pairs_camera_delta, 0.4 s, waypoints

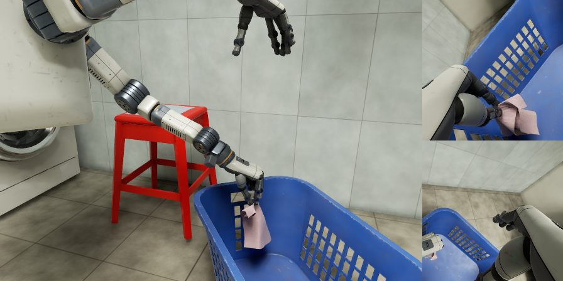R 107 -203 705, 0 95 30, 88 -14 45, 96, tips 15 -12 123, 21 106 124, 4 106 125, -13 107 122, -28 104 102. L 121 174 903, 18 94 29, -98 13 16, 0, tips 14 -39 125, 16 -53 126, 6 -45 63, -10 -43 56, -22 -42 51. Camera 715, -1 -95 -31

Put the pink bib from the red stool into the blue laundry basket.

R: position x=+0 y=+10 z=+3 thumb thumb_x=+0 thumb_y=+0 thumb_z=+0 | L: position x=+0 y=+10 z=+3 rotation rx=+0.0 ry=+0.4 rz=+0.1 thumb thumb_x=+5 thumb_y=-38 thumb_z=-20 index index_x=+8 index_y=+38 index_z=-23 middle middle_x=+0 middle_y=+0 middle_z=+0 ring ring_x=+0 ring_y=+0 ring_z=+0 little little_x=+1 little_y=+1 little_z=+1
